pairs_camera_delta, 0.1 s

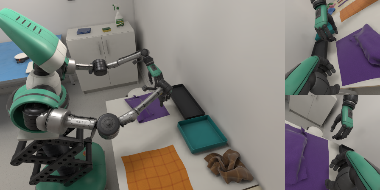R 116 45 1094, 6 78 63, 11 -63 77, 32, tips 15 24 125, 21 70 125, 4 70 125, -13 71 122, -28 73 109. L 78 -73 1249, 5 78 62, -59 -48 65, 31, tips 15 -24 124, 21 -70 125, 4 -70 125, -12 -71 121, -28 -73 109. Base. Camera 802, -5 -78 -63

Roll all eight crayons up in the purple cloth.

R: position x=+0 y=-1 z=+0 rotation rx=+0.0 ry=-0.2 rz=+0.1 grip=+1 index index_x=+0 index_y=+0 index_z=+0 middle middle_x=+1 middle_y=+0 middle_z=+0 ring ring_x=+0 ring_y=+1 ring_z=+0 little little_x=+0 little_y=+0 little_z=+0 | L: position x=+0 y=+0 z=+0 rotation rx=-0.1 ry=-0.1 rz=+0.2 grip=+1 thumb thumb_x=+0 thumb_y=+0 thumb_z=+0 index index_x=+0 index_y=+0 index_z=+0 middle middle_x=+0 middle_y=+0 middle_z=+0 ring ring_x=+0 ring_y=+0 ring_z=+0 little little_x=+0 little_y=+0 little_z=+0 | base forward=+0 left=+0 turn_left=+0.0
